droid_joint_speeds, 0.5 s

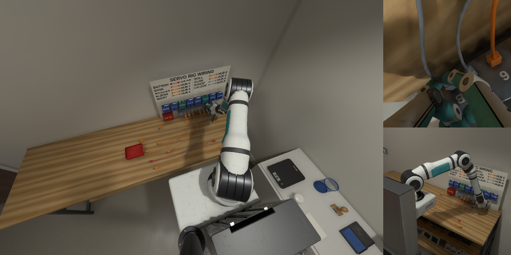R joints 29 67 86 -62 -21 38, 713 -274 52, 66 0 -75, 75 0 66, 38, tips 0 28 100, 7 -6 147, 16 22 108, -15 20 107, -9 -10 149. Torso joints 875. Camera 11 162 950, 53 -18 -83, -33 -95 0

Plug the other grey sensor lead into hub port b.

[0.00, 0.00, 0.00, 0.00, 0.00, 0.00, 0.76, 0.000, 0.000, 0.000, 0.031, -0.010, 0.012, 0.000, 0.000, 0.000, 0.000, 0.000, 0.000, -0.010, -0.003, 0.005, 0.000]
